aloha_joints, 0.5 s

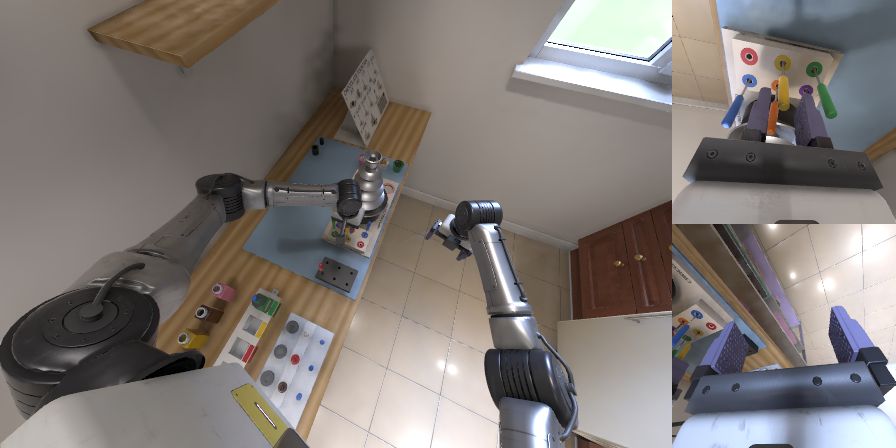R joints 58 5 -58 57 49 -93 41, 628 -45 1030, 0 0 -100, 0 -100 0, 94. L joints 49 42 -70 92 61 -80 62, 512 243 968, 1 -3 -100, -27 96 -3, 30. Torso joints 613. Base. Camera 209 41 1663, 36 30 -88, 64 -77 0
[0.848, 0.730, -1.216, 1.602, 1.061, -1.405, 1.086, 0.32, 1.016, 0.093, -1.019, 0.994, 0.849, -1.623, 0.721, 1.00, 0.613, 0.000, 0.000, 0.000]

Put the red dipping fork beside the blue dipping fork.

[0.864, 0.816, -1.237, 1.810, 1.083, -1.463, 1.107, 0.32, 1.017, 0.094, -1.018, 0.998, 0.849, -1.627, 0.723, 1.00, 0.611, 0.000, 0.000, 0.000]
